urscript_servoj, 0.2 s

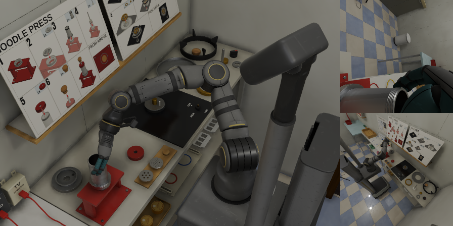R joints -129 -58 -88 105 -27 50 -87, 446 213 208, 39 22 -90, -48 87 1, 61, tips 12 2 105, 18 76 105, 3 76 105. Torso joints 535. Base. Camera -151 801 1186, 36 -63 -69, -87 -49 0
servoj([-2.2600, -1.0173, -1.5280, 1.8333, -0.4697, 0.8718, -1.5267])
rq_move(61)
set_thumb([0.012, 0.002, 0.105])
set_index([0.018, 0.076, 0.105])
set_middle([0.003, 0.076, 0.105])
set_torso([0.535])
set_base([0.000, 0.000, 0.0000])

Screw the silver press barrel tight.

servoj([-2.4251, -1.0416, -1.5956, 1.6207, -0.4299, 1.1273, -1.5510])
set_thumb([0.012, 0.003, 0.105])
set_middle([0.003, 0.077, 0.105])
set_base([0.000, 0.000, -0.0002])
